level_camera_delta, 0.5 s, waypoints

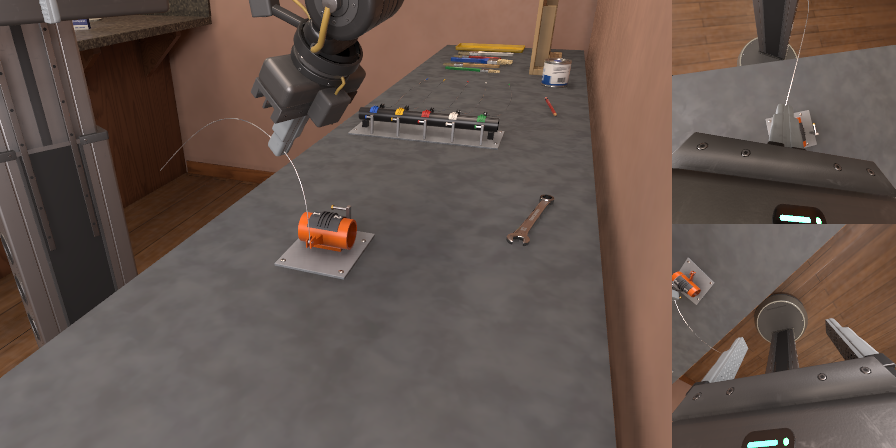R -317 42 500, 0 100 0, -75 0 -66, 110. L -69 198 603, -42 81 41, 71 1 71, 0. Camera 354, -1 45 89, 100 2 0

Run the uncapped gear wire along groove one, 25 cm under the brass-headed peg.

R500500500 L527504524503568501500
